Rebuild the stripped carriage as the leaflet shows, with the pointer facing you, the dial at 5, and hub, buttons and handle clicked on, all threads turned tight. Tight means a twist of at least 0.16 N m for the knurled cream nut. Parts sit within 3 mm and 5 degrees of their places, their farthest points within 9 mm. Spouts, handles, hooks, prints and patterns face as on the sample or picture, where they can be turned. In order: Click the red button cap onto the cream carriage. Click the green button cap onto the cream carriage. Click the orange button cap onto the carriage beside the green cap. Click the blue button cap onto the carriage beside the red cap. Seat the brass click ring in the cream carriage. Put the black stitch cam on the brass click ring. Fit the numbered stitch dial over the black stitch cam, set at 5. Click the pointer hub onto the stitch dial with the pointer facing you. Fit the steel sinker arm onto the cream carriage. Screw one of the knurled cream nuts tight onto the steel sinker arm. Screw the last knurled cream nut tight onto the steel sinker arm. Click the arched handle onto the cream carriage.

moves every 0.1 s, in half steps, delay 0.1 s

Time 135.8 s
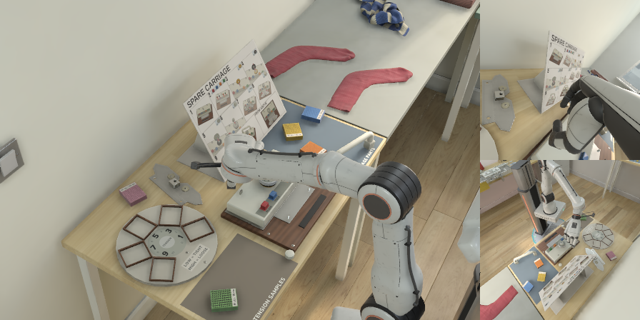C544 R495819568497597522504478597020t524537655i524596657m509562606r486558594l470556585e575723461

R437496497504464497500
R439498497504464497500
R439500497502464498500
R437500499499466494500
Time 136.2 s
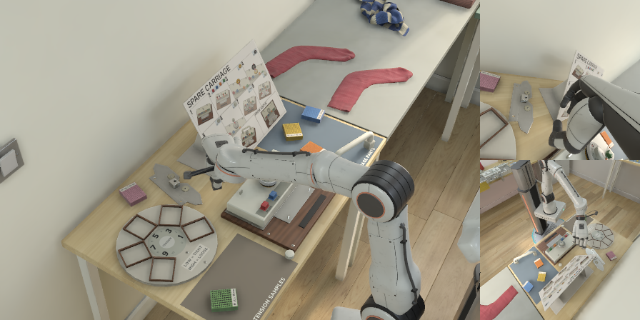C544 R479819568494597523474476594020t524537655i524596657m509562606r486558594l470556585e571725464

R438502503495466491500
R436508507492466487500
R437512511490468487500
R440524519488468488500
